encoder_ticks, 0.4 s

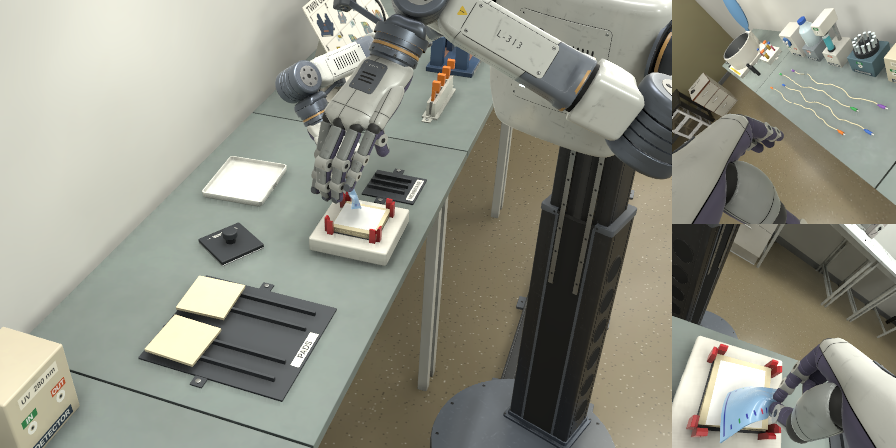R joints -45 44 37 122 92 -92 -89, 220 -383 145, 0 0 -100, -1 100 0, 0, tips 16 39 123, 17 53 124, 6 45 62, -10 43 56, -22 41 51. L joints 99 10 -69 78 60 -98 60, 625 -14 517, 0 0 -100, -100 0 0, 96, tips 15 12 123, 21 -106 124, 4 -106 125, -13 -107 122, -28 -104 102. Torso joints 857. Base. Camera 1282 550 1051, -60 -54 -58, -66 75 -2
1541,2549,2468,3432,3092,996,1033,0,16,39,123,17,53,124,6,45,62,-10,43,56,-22,41,51,3179,2166,1265,2931,2729,932,2731,96,15,12,123,21,-106,124,4,-106,125,-13,-107,122,-28,-104,102,857,0,0,2048

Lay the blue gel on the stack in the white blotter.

1549,2550,2433,3458,3076,1009,1049,0,17,49,120,19,43,120,6,45,63,-10,42,56,-21,41,52,3179,2166,1265,2931,2729,933,2731,96,15,12,123,21,-106,124,4,-106,125,-13,-107,122,-28,-104,102,857,0,0,2048
